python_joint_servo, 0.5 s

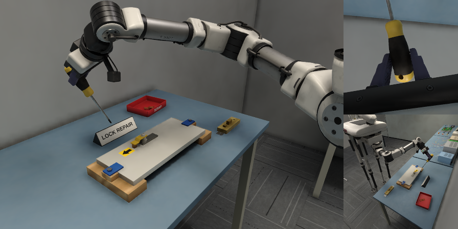R joints 21 100 -78 101 -122 84 52, 829 273 259, 72 11 -68, -36 90 -25, 33. Torso joints 593. Base. Camera 163 506 459, 68 -59 -43, -65 -76 1
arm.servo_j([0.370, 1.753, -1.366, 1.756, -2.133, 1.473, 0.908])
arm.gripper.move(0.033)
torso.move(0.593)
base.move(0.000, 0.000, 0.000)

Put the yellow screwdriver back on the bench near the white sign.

arm.servo_j([0.269, 1.794, -1.407, 1.551, -2.001, 1.407, 0.384])
arm.gripper.move(0.000)
